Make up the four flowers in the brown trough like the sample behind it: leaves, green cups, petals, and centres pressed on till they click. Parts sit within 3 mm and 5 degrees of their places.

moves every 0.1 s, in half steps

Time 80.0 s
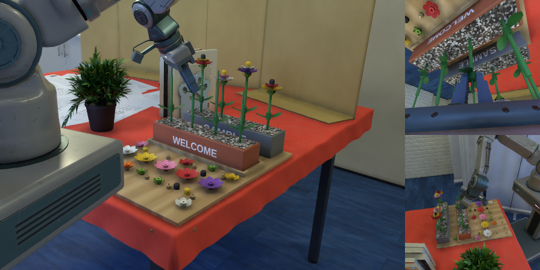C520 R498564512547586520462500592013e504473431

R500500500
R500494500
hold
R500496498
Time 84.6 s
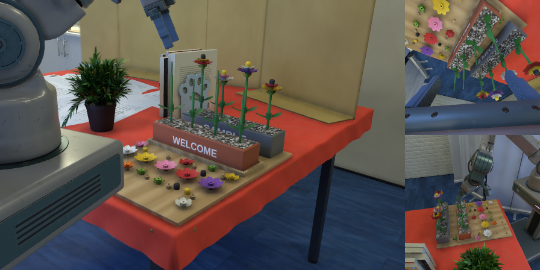C520 R484535510540592498506500600110e493460433

R519440535502556514500
R517444535504556513500
R519450537504556513500
R522472544506554513500
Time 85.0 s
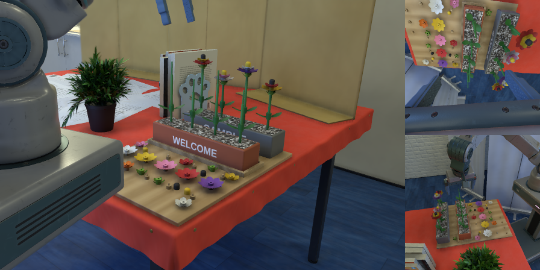C520 R488523518526595485547501588110e489462441

R523500546506554511500
R520530540509556509500
R513552532511556510500
R511564522511554508500
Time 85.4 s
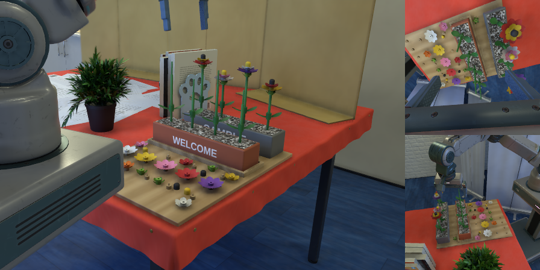C520 R492528526511598483579502561110e489470449

R507566517511554508500
R506568515513554506500
R504568515514554504500
R504570513514556504500
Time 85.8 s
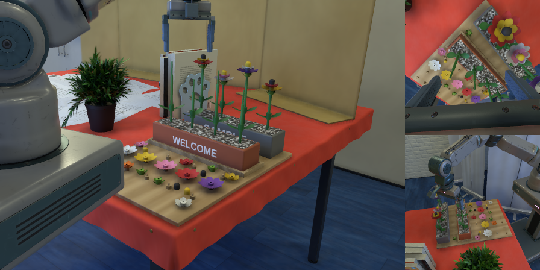C520 R493545530500600490598502519110e494476449

R504572513516556502500
R504576511516554500500
R507580509514554500500
R504588511514556500500
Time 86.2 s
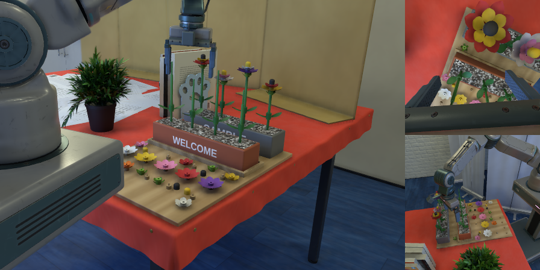C520 R494562533498600501597502478110e498480447

R504590511514554498500
R505580507511544496500
R503566505509532497500
R502538502504518499500
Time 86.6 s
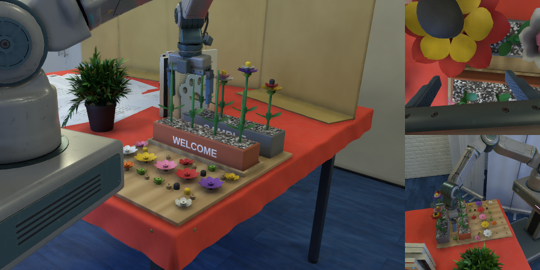C520 R495578534502600509586502450110e499485449

R502512500
hold
hold
R502534500
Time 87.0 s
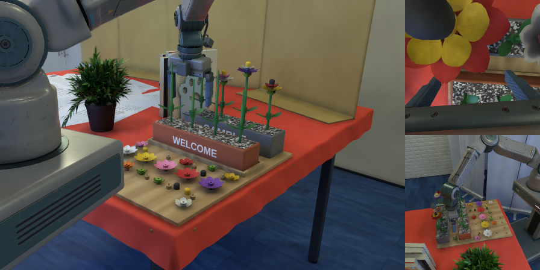C520 R495579534503600509586502449110e499485449

R502566502500502500500
R501578504
R502570502
R504562501
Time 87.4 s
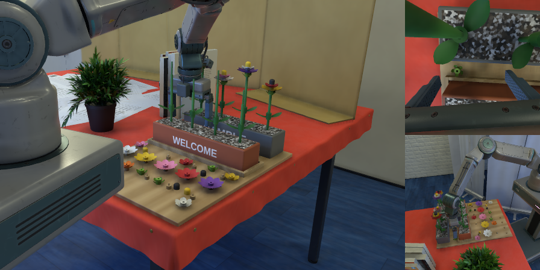C520 R495594535502600508585502448110e500494453

R504558503e498532514
R502552502e496526512
R500542502
R500524500
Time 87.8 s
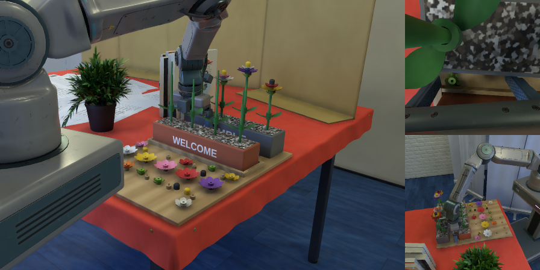C520 R496605535502600509586502448110e499501455

R500508500500502500500
hold
hold
R502498500502500500486
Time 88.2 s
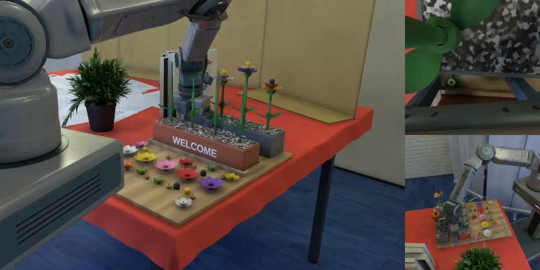C520 R496606535503600509585502447110e499502456

hold
R500500500500500500500
hold
hold
